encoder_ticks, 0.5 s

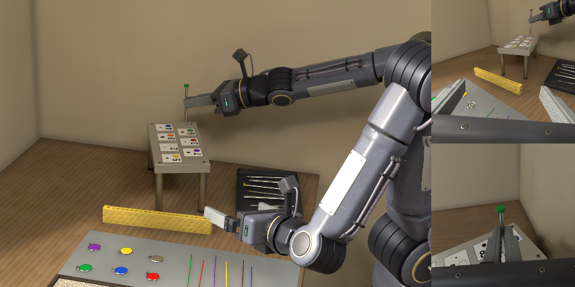R joints -47 55 -25 69 -37 -3 39, 691 169 199, 82 48 -31, 51 -86 0, 5. L joints 70 -8 -7 141 84 76 19, 316 375 140, 97 -17 -17, -20 -97 -15, 110. Torso joints 374. Camera -488 1219 760, 66 -64 -39, -68 -73 6
1519,2671,1768,2827,1627,2016,2492,5,2848,1962,1966,3647,3009,2915,2267,110,374

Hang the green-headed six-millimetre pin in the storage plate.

1516,2692,1745,2823,1641,1989,2499,0,2848,1962,1966,3648,3008,2916,2267,110,374
